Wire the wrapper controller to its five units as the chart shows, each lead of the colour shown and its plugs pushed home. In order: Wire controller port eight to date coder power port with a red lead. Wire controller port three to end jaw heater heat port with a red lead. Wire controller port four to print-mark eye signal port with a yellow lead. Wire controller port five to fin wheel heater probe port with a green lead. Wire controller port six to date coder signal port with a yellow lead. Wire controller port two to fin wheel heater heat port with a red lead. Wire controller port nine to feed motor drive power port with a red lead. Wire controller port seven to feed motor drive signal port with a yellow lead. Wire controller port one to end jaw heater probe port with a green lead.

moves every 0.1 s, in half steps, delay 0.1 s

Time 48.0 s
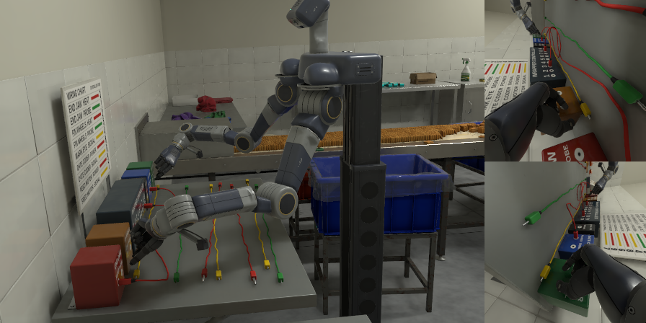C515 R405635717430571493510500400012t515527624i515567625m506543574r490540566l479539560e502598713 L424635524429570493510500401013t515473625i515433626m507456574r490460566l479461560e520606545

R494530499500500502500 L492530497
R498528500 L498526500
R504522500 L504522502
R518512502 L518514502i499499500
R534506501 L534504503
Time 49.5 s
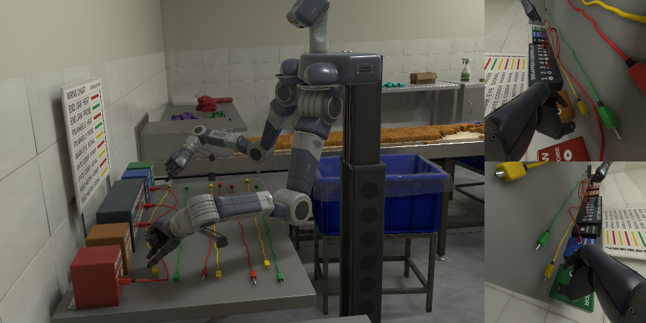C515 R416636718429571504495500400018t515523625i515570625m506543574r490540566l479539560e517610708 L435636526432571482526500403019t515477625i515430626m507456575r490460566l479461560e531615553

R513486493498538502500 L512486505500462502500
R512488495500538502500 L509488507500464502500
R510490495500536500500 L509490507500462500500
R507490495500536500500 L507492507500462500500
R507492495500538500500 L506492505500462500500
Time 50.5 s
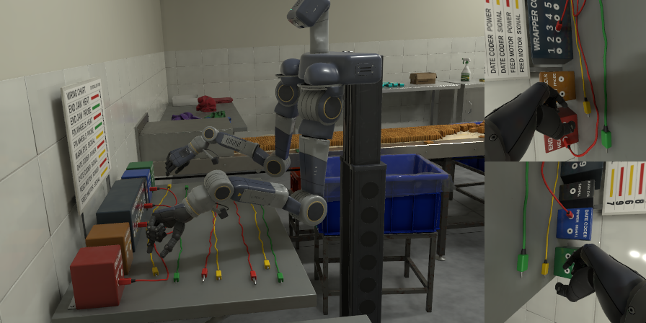C515 R420632717450571550429500430018t515523624i515570625m506543574r490540566l479539560e531620691 L438632527461571442583500445019t515477625i515430626m507456575r490460566l479461560e544621568

R494504495502538500500 L494504503500462500500
R492506495500538502500 L492506501500462500500
R490506497500538502500 L492506501500462500500
R490508495500538500500 L492508501500462500500
R492508495500538500500 L490506501500462500500
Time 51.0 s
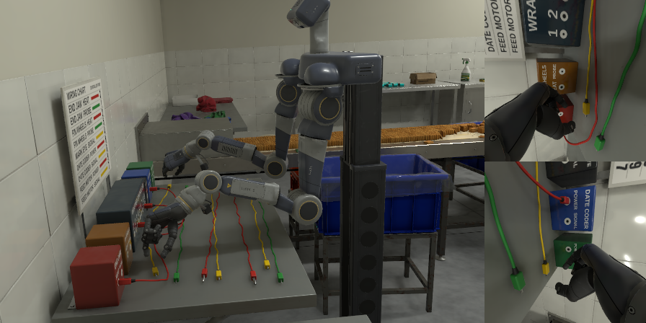C515 R419633717471571565409500460018t515523624i515570625m506543574r490540566l479539560e529620688 L437633527485571432598500478019t515477625i515430626m507456575r490460566l479461560e541621570

R492506497500536500500 L490506501500464500500
R494504499500528500500 L494504501500472500500
R496502500500520500500 L498504500500480500500
R500500500500512500500 L500500500500488502500
L500498500500494502500
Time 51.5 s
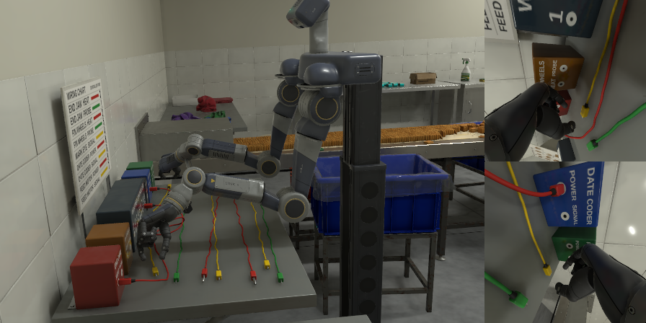C515 R417635716491571570401500488018t515523624i515570625m506543574r490540566l479539560e522618686 L435635527506571430600499507019t515477625i515430626m507456575r490460566l479461560e532619570

L502500500
R500498498500500502500
hold
R502500500
R502500500t500503500i500496500 Lt500495500i501505500
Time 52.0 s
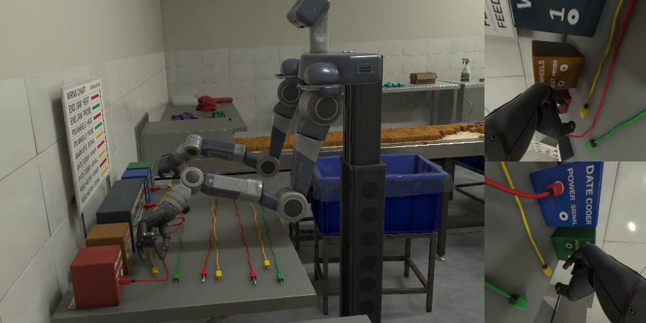C515 R417635716493571570400499490018t515523624i515570625m506543574r490540566l479539560e521618686 L435635527507571430599500510019t515477625i515430626m507456575r490460566l479461560e532618570

R500504500500502500500t500504500 L502504502498492498500t500490498i501509498m500500499l500500499
R498508498500506500500i500496500 L502508504498486500500t500496500i500504500m499500500l500500499
R496510498500506498500t500503499i500496499 L499510506500482500500t500489497i501510497m500500499r500500499
R496514498500506498500t501514497i502486496m500500498r500500498l500500498 L502512504500480500500t500502500i500498500m500500501r499500500l500500501
R498518498500506500500t500503499i500496499m500501500r500499500l500501500 L502518504498482500500t500503501l500500501
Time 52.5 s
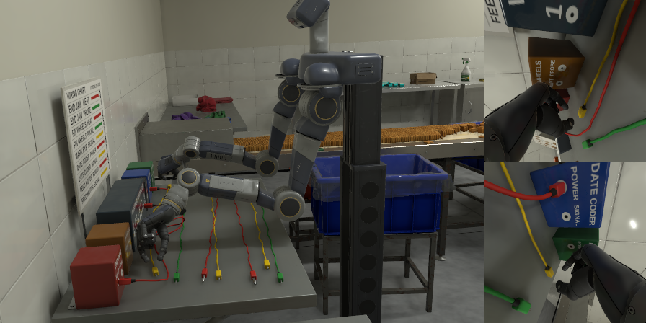C515 R416637716495571570400500493012t515527624i515566625m506543574r490540566l479539560e520617686 L435637528514571431598499519007t515469624i516437625m506457574r490460565l479461559e529618571

R498524498500504500500t501512497i502488497m500500498r500500498l500501499 L504524504500486500500i499495502r500500501
R500526500t499493502i498508502m500500501r500500501l500500501 L504526502500492500500
R502524500 L502524500m500500499
R504516500 L502516500
R502508500 L502508500
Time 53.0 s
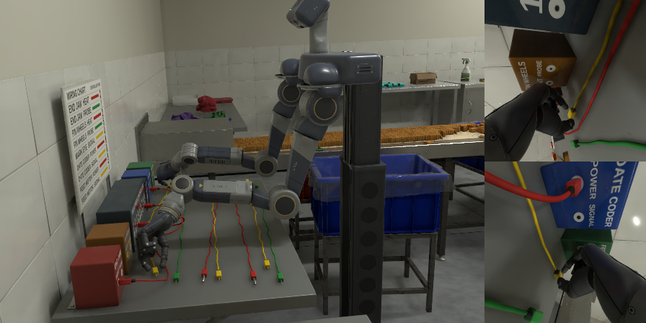C515 R415644716498571571400501496006t515531624i515562624m506543574r490540566l478539559e519617685 L436644529522570432595500530011t515472625i515434626m506456575r490460566l478461560e527617571

hold
hold
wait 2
Rt500505500i500497500 Lt500494500i501506500
hold
Rt500505500i500496500 Lt500494500i501506500
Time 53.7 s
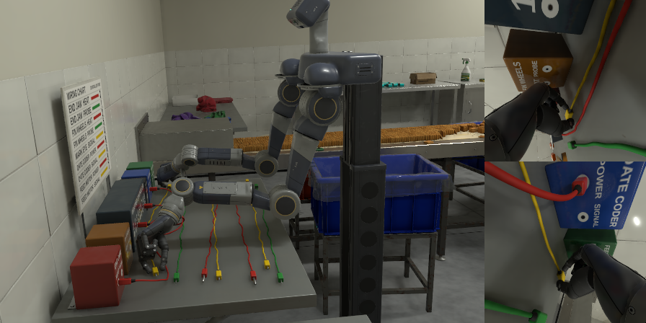C515 R415645716498571571400500496008t515530624i515564625m506544574r490540566l478539559e520617685 L435645529521570432595500530007t515469625i516438626m506456574r490460566l478461560e527617571

Rt500504500i500496500 Lt500494500i500506500
Rt500504500i500496500 Lt500496499i500504499
Rt500502500i500498500 Lt501491496i501510496m500500498r500499498l501500498
Rt501505498i501495498m500500499r500500499 Lt502485494i503515494m500500497r500500497l501500497
Rt501511496i502490496m500500497r500500497l501500497 Lt502484494i503515494m500500497r500500497
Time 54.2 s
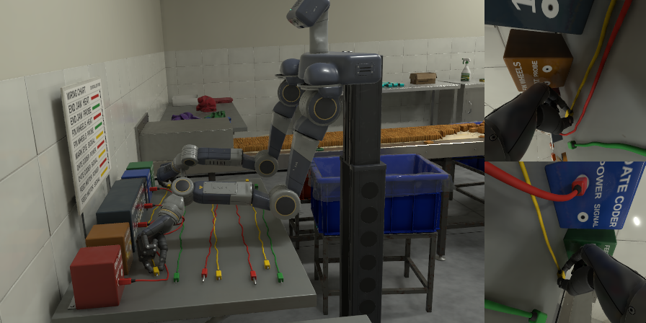C515 R415645716498571571400500496003t515534625i515561626m506543574r490540566l478539559e520617685 L436645529521570432595500530002t515466624i516442626m506456573r490460565l479461559e527617571

Rt501515495i502486495 Li502515494m500500497r500500497l501500497
Rm500500497r500500497 Lt501484495m500500497r500500497
Rm500500497r500500497l501500498 Lm500500497r500500497l500500498
Rt502514495m500500497l501501498 Lm500500497r500500497l500500498
Rm500500497r500500497l500500498
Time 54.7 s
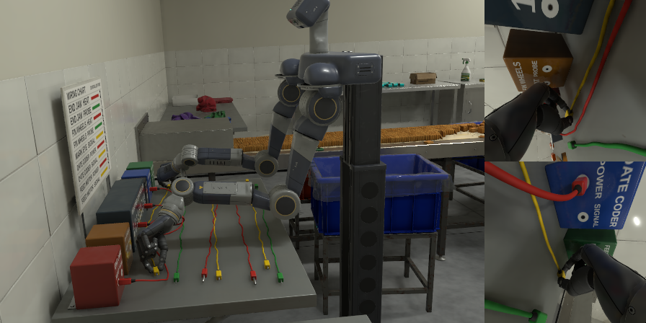C515 R415645716498571571400501496001t515536624i516559625m506544570r490540562l479539556e520617685 L436645529521570432595500530001t515465624i516442625m507456568r490460560l479461555e527617571

Rm500500497l500500498 Lm500500497r500499497l500499498
Rm500500497r500501497l500500498
Lm500500497l500499498
R502484498i502486495m500500497r500501498l500501498 L502484502m500499498r499499499
R505456494500498500500 L502458504500504500500
R507442485500488500500 L503444516500514500500
R515448469500476500500m500501499r499501499l500501499 L507448535500526500500m500500499r500498499l500499499
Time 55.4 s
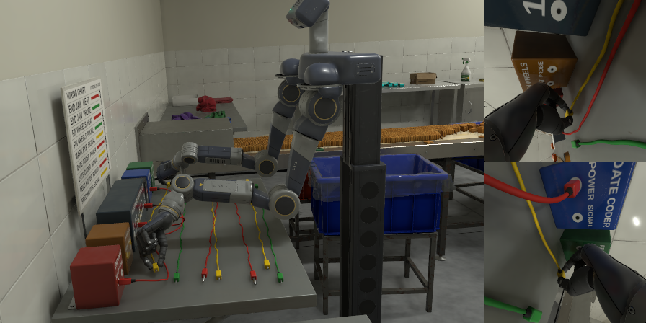C515 R415641715497571571400500496001t515536624i516559625m507544564r490541557l479540552e519617685 L435641529521570432596500528002t515465624i516442625m507455563r490459557l479459552e527617571

R520458462500468500500 L508458549500534500500
R518466461500466500500 L507466551500536500500
R518474461500466500500r500502499 L506474549500538500500
R518476459500466500500 L506476549502538500500
R516476459500466500500 L506476547502536500500
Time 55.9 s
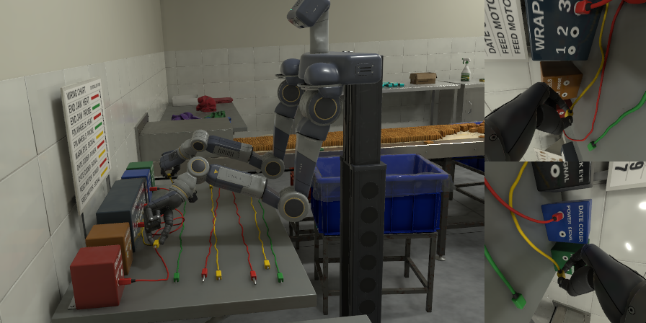C515 R419630705477571567406500467001t515536624i516559625m507545563r490542556l478541551e526619685 L436630542498570429600500497002t515465624i516442625m507455563r490457556l478458551e535619572

R516476461500466500500 L506476547500536500500
R516478461500466500500 L504480547500538500500
R514480461500466500500 L502482546500538500500
R512486459498466500500 L502486546500536500500
R510490461498466500500 L500490546502536500500
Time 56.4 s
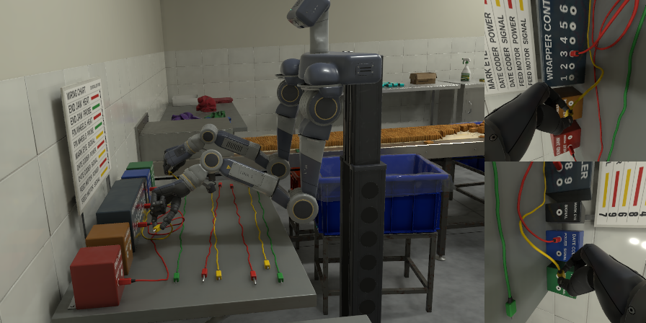C515 R422624693456570556422501438001t515536624i516559625m507545563r490543556l478542551e531621685 L436624555473570434592499462002t515465624i516442625m507455563r490457556l478458551e541621572

R507492463500466500500 L498492546502538500500
R508494461500466500500 L498496544500538500500
R506498460500466500500 L496498544500536500500
R504502460500466500500 L494502544500536500500
R501506462498466500500 L492506543502538500500
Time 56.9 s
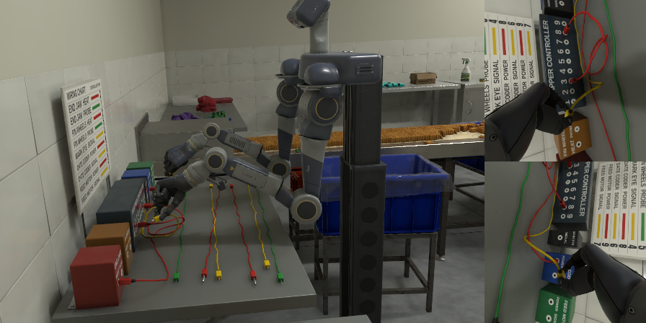C515 R423622681440570538446500416001t515536624i516559625m507545563r490543556l478542551e532621686 L434622569452570448573499432002t515465624i516442625m507455563r490457556l478458551e543621572

R499508462498466500500 L492508543502538500500
R497512462500464500500 L490510541500538500500
R496514459500464500500 L488514543500538498500
R495514461500466500500 L488514543500538500500
R497514462500466500500 L488514541500538500500
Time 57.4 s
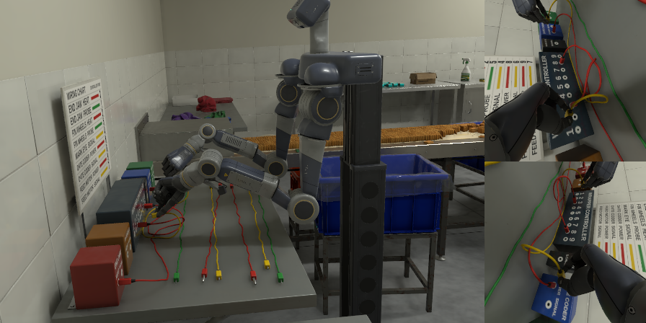C515 R422625669431571516477500403001t515536624i516559625m507545563r490543556l478542551e529620688 L430625582437571469544499410002t515465624i516442625m507455563r490457556l478458551e540621570

R495514461500466500500 L486516541502536500500
R491518461500466500500 L482520541502536500500
R485524469498474500500 L479524530500528500500
R478528482498486498500 L477528514500514500500
R481524492 L482524504500506500500
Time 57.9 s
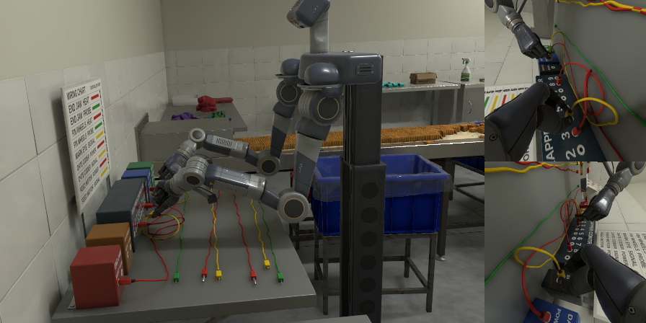C515 R419631658429571495508500400001t515536624i516559625m507545563r490543556l478542551e521617691 L425631593430571491512499401002t515465624i516442625m507455563r490457556l478458551e532618568

R490512497 L490512499t503484495
R498504500 L498504498
R502500500
hold
hold
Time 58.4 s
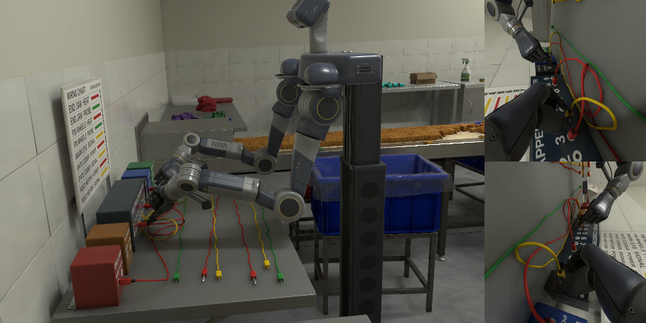C515 R415634657430571493510500400001t515536624i516559625m507545563r490543556l478542551e519616691 L422634594430571493510499400002t515465624i516442625m507455563r490457556l478458551e530618567

hold
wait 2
R498498500500498504500 L500498502500498502500
R492498499499496506500 L496498502499498506500
R490498499 L492498499499498506500
R490498497500498502500 L490500499
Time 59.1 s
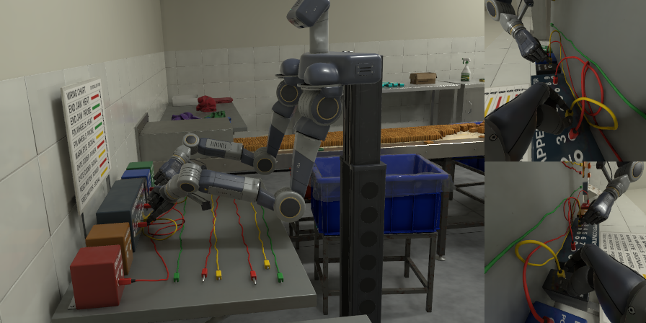C515 R414634657429570492511500401001t515536624i516559625m507545563r490543556l478542551e518616691 L420634594428569492511499401002t515465624i516442625m507455563r490457556l478458551e530618568

R488498499 L488498499
R486498499 L486496497
R490498499
R492500501
hold
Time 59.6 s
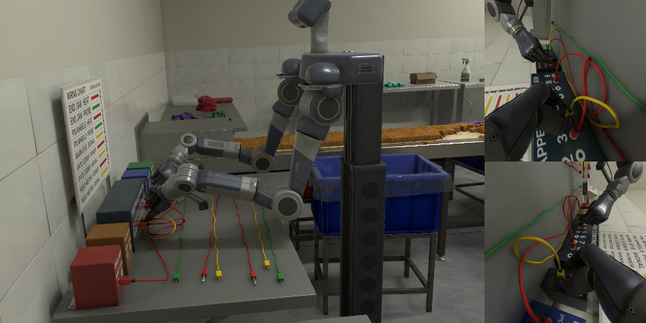C515 R412634657428569491512500401001t516536624i516559625m507545563r490543556l478542551e516615692 L418634594428569492511499401002t516465624i516442625m507455563r490457556l478458551e528617567

hold
Rt500515494i503483493 L492502495500500502500t500481493i503518493
R494500503500498502500t501522491i504477490 L492502495500502502500t501474489i504524489
R490500503t501523490i504476489 L490500495i505525489
R488500503500498500500i503476489 L486500495500502500500t501474489i504525488
